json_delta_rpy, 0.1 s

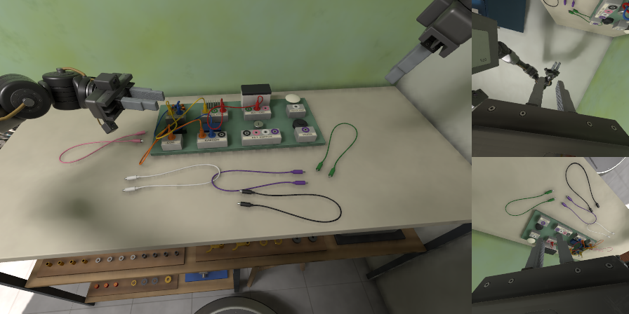R 517 -300 320, 22 26 -94, -77 64 0, 25. L 523 174 250, -17 -99 0, 99 -17 0, 24. Base. Camera 127 1 536, 64 0 -77, 0 -100 0

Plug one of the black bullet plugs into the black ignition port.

{"base": {"forward": -0.4, "left": 0.0, "turn_left": 1.2}}
